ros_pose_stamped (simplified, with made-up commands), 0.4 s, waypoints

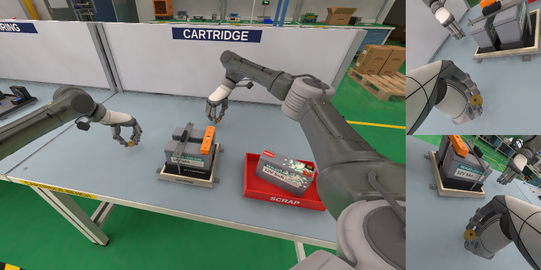R 712 -362 43, -1 0 -100, -18 98 0, 15, tips 16 35 133, 26 68 136, 6 65 134, -11 61 132. L 694 26 46, 0 0 -100, -17 99 0, 16, tips 16 -34 133, 25 -68 135, 7 -66 135, -11 -62 132. Base. Head -24 39. Camera 135 -35 483, 71 -31 -63, -40 -92 0
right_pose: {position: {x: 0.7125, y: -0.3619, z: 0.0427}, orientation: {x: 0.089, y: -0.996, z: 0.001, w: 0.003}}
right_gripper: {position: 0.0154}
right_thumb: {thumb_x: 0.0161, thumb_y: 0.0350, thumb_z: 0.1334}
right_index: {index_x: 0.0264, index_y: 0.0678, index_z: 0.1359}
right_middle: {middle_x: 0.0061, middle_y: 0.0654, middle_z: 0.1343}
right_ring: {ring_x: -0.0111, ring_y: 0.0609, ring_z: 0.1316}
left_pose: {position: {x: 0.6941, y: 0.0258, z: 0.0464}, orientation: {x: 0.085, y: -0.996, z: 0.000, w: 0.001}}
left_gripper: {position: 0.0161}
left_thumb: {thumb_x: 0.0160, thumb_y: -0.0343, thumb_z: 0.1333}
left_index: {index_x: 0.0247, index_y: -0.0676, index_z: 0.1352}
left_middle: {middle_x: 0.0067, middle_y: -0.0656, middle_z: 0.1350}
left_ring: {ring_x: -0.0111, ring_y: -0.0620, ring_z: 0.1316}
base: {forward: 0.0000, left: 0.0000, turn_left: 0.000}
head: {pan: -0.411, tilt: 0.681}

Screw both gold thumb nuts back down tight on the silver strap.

right_pose: {position: {x: 0.7124, y: -0.3615, z: 0.0466}, orientation: {x: 0.089, y: -0.996, z: 0.001, w: 0.003}}
right_gripper: {position: 0.0009}
right_thumb: {thumb_x: 0.0181, thumb_y: 0.0568, thumb_z: 0.1252}
right_index: {index_x: 0.0233, index_y: 0.0509, index_z: 0.1296}
right_middle: {middle_x: 0.0059, middle_y: 0.0599, middle_z: 0.1322}
right_ring: {ring_x: -0.0111, ring_y: 0.0608, ring_z: 0.1316}
left_pose: {position: {x: 0.6942, y: 0.0256, z: 0.0464}, orientation: {x: 0.085, y: -0.996, z: 0.000, w: 0.001}}
left_gripper: {position: 0.0009}
left_thumb: {thumb_x: 0.0130, thumb_y: -0.0553, thumb_z: 0.1263}
left_index: {index_x: 0.0229, index_y: -0.0533, index_z: 0.1300}
left_middle: {middle_x: 0.0066, middle_y: -0.0590, middle_z: 0.1325}
left_ring: {ring_x: -0.0112, ring_y: -0.0627, ring_z: 0.1316}
head: {pan: -0.409, tilt: 0.681}
